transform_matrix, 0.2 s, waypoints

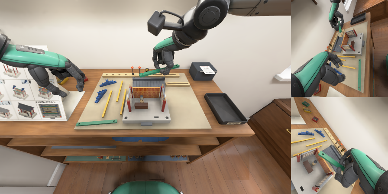R 518 -56 185, 0 1 -100, 90 43 0, 3, tips 18 34 106, 18 59 108, 7 45 62, -10 42 56, -22 42 51. L 415 230 188, 1 0 -100, -65 76 -1, 30, tips 15 -25 125, 24 -69 126, 6 -69 125, -10 -40 66, -21 -39 60. Base. Head 0 33. Camera 195 0 391, 68 0 -73, 0 -100 0
right matrix: -0.434 0.901 -0.003 0.518 0.901 0.434 0.011 -0.056 0.011 0.002 -1.000 0.185; gripper: 0.003; thumb: 0.018 0.034 0.106; index: 0.018 0.059 0.108; middle: 0.007 0.045 0.062; ring: -0.010 0.042 0.056; little: -0.022 0.042 0.051
left matrix: -0.759 -0.651 0.007 0.415 -0.651 0.759 -0.003 0.230 -0.004 -0.007 -1.000 0.188; gripper: 0.030; thumb: 0.015 -0.025 0.125; index: 0.024 -0.069 0.126; middle: 0.006 -0.069 0.125; ring: -0.010 -0.040 0.066; little: -0.021 -0.039 0.060
base: 0.000 0.000 0.000
head: 0.000 0.570

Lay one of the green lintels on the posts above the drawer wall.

right matrix: -0.142 0.990 0.000 0.523 0.990 0.142 0.019 -0.020 0.019 0.003 -1.000 0.181; gripper: 0.000; thumb: 0.019 0.038 0.104; index: 0.019 0.053 0.105; middle: 0.007 0.045 0.063; ring: -0.011 0.042 0.056; little: -0.021 0.042 0.051
left matrix: -0.754 -0.657 0.008 0.415 -0.657 0.754 0.005 0.230 -0.009 -0.001 -1.000 0.189; middle: 0.006 -0.069 0.126
head: -0.013 0.558
